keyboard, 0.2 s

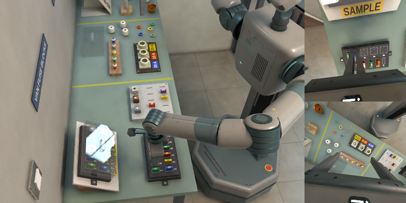R -83 875 1328, 0 100 0, 46 0 -89, 128. L 5 1106 606, 0 100 0, -12 0 99, 8. Camera 1174, 0 77 63, 100 1 0

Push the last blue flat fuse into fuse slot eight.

L> f4 x8
